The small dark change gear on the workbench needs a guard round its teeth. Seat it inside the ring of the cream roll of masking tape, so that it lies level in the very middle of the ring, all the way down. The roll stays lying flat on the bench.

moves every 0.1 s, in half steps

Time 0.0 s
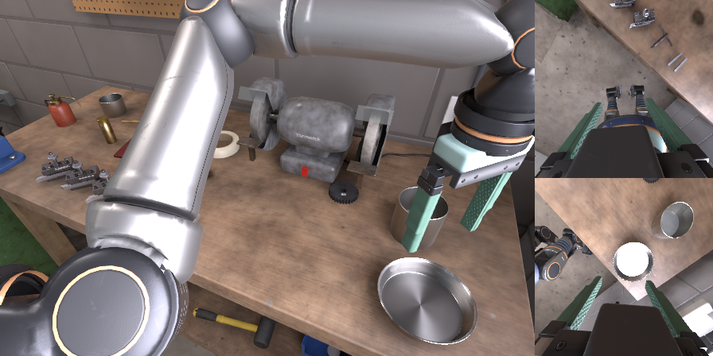C541 R550582311500600500595500532080e485525342 L389562333500600500594500533080e330515294

hold
R497502508502502500500
R494506519506506499500
R486512535510512499500
R480518550514518500500
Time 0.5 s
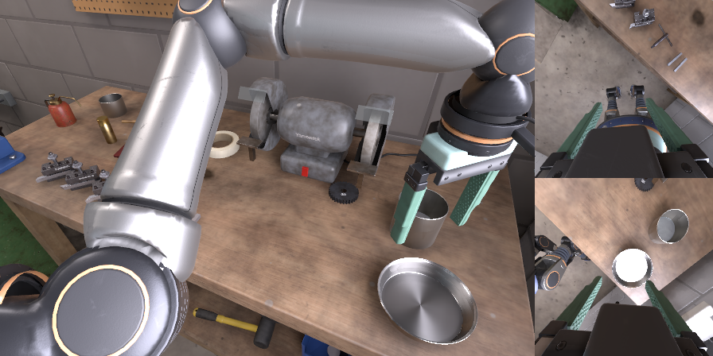C541 R548584317501600505597498525080e483525343 L389562333500600500594500533080e330515294

R477524562520522498500
R474528572522524498500
R474532576524526499500
R474534576524526499500
R476536574525526497500
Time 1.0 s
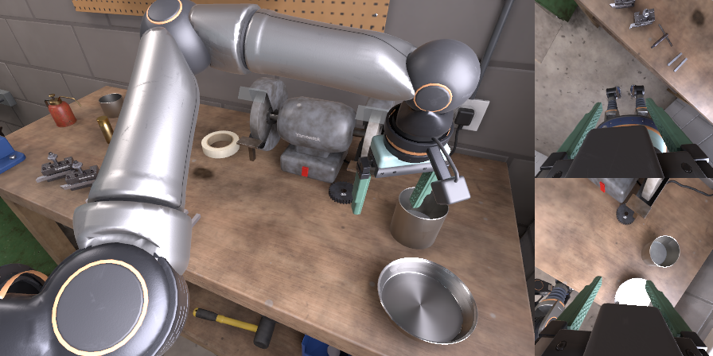C541 R541592336506596526600493501080e472528347 L389562333500600500594500533080e330515294

R476538576525526497500
R478540574524526499500
R480542572524526499500
R480544572524526499500
R482546572524526499500
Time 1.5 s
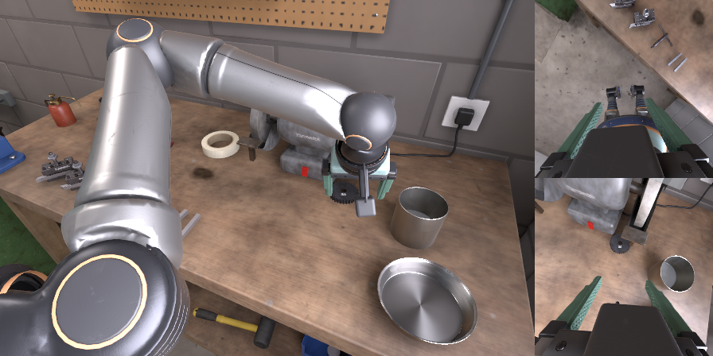C541 R535604356517588544597494475080e459534349 L389562333500600500594500533080e330515294

R486548571524528499500
R489550567525526497500
R491548561523524496500
R496544556520522498500
R501538546514516500500
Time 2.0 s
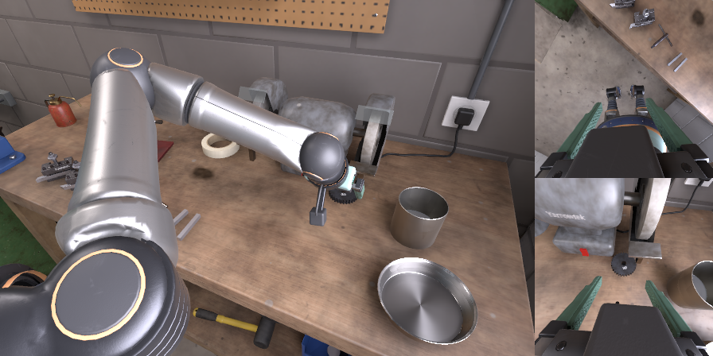C541 R533617373530578555588499453080e450542350 L389562333500600500594500533080e330515294

R504532537
R505526527
R506520519
R505510511502500500500
R502504504
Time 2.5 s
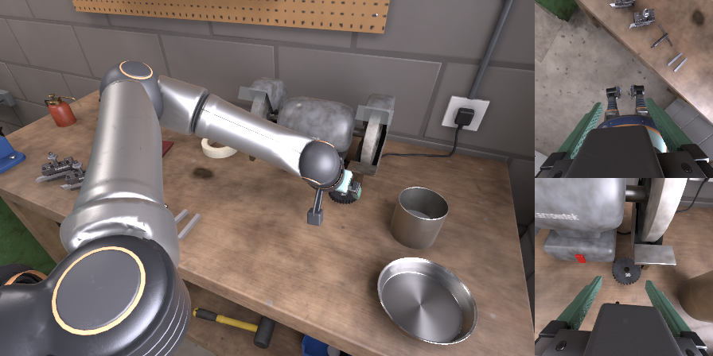C541 R535622379531577556587500451080e451547352 L389562333500600500594500533080e330515294

hold
hold
hold
R510510505
R517520512
R520528522
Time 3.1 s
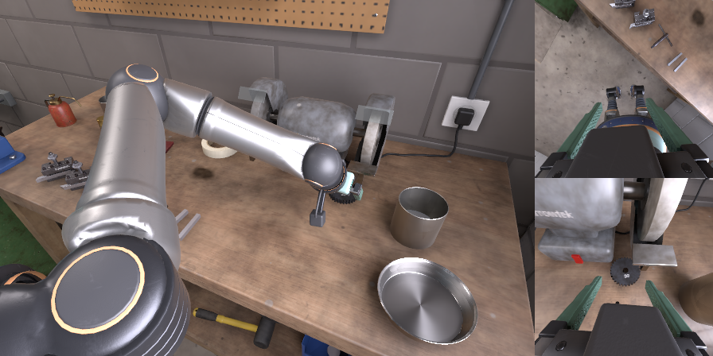C541 R536624380531577556587500451080e453549352 L389562333500600500594500533080e330515294

R519530528
R517526526
R514522522
R510518517
R507512513
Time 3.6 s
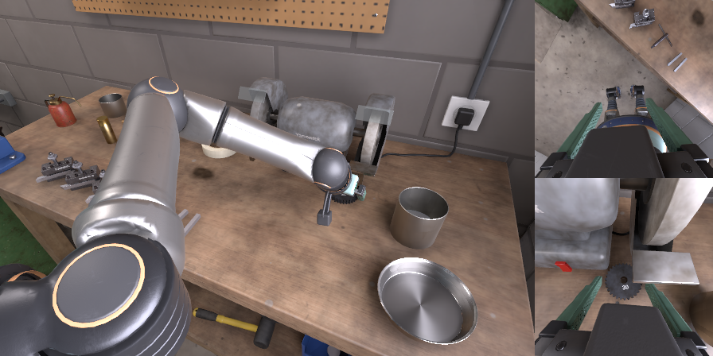C541 R541631386531577556587500451080e457554354 L389562333500600500594500533080e330515294

R503506506
hold
hold
R500500500500500500460
R500500500500500500460
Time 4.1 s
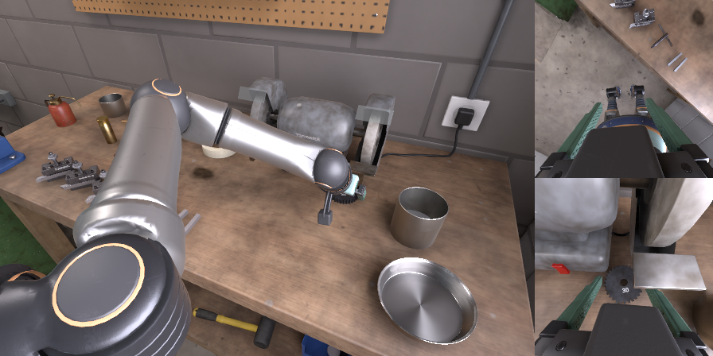C541 R541632387531577556587500451075e458555354 L389562333500600500594500533080e330515294

R500500500500500500460
R500500498500500500490
R500500498500500500490
R500500500500500500490
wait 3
R500500500
hold
hold
R495492491
R488484481
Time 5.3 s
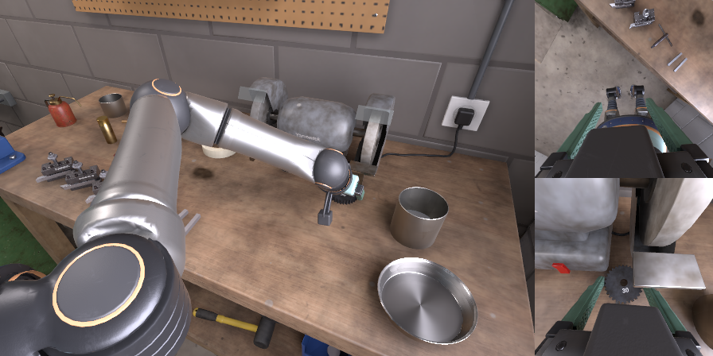C541 R541631386531577556587500451071e457554354 L389562333500600500594500533080e330515294

R477476469
R464474460
R444470456500496500500
R426470462498492500500
R408472478498488500500
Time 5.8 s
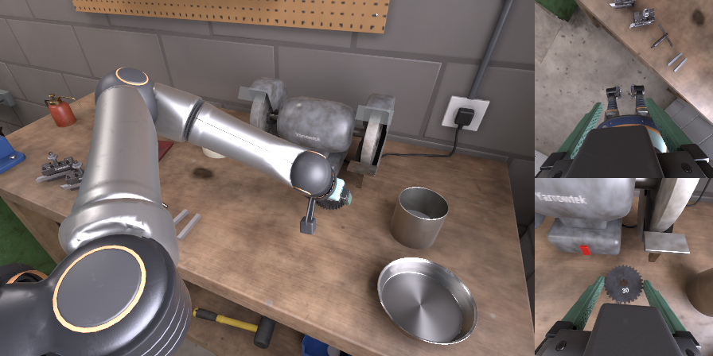C541 R528625376530577557589500454071e446548351 L389562333500600500594500533080e331515294

R398474497496486502500
R394478515489484505500
R392482529487484507500e429456448
R396488535487484505500e451440446
R399492537489484505500e474424447
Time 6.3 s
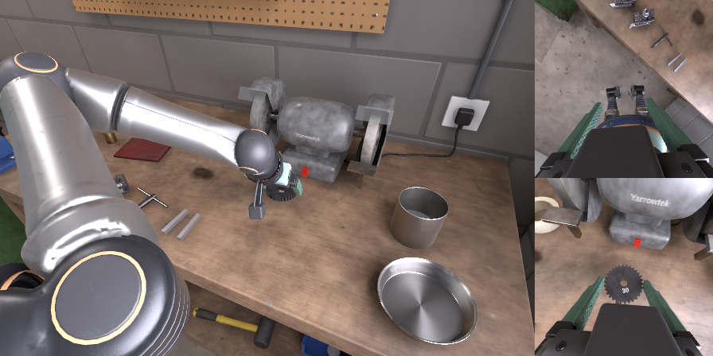C541 R500620380519583553594500466071e426537338 L389562333500600500594500533080e330515294

R399494541490484503500e493422451
R399494545492484503500e507426456
R402494550496484502500e516440467
R404496554498484502500e520454478
R409496563498484502500e517474492
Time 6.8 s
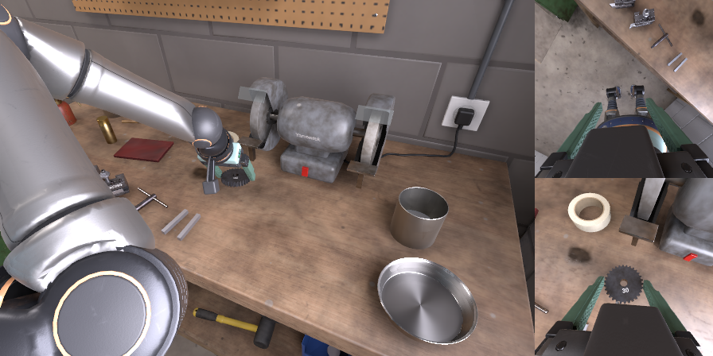C541 R474619393510586549598499480071e428520328 L389562333500600500594500533080e330515294

R416494571502488502500e504498500
R427496581504494500500e489522509
R438498588506498499500e482540518
R457500596510500499500e485552529
R473500604512500499500e490564535
